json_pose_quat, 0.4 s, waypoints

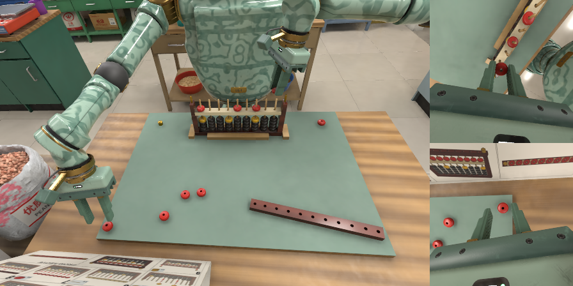R 679 -321 72, 32 5 -94, 18 -98 0, 36. L 345 106 192, 6 -17 -98, -94 -34 0, 22. Base. Camera 902 6 563, -68 -11 -73, -8 99 -8
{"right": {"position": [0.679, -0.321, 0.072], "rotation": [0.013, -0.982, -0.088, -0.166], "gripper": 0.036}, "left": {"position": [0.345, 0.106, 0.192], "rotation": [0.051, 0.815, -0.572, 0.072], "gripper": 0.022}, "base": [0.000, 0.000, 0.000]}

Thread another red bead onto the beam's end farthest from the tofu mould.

{"right": {"position": [0.681, -0.321, 0.065], "rotation": [0.012, -0.982, -0.088, -0.167]}, "left": {"position": [0.344, 0.108, 0.182], "gripper": 0.000}}
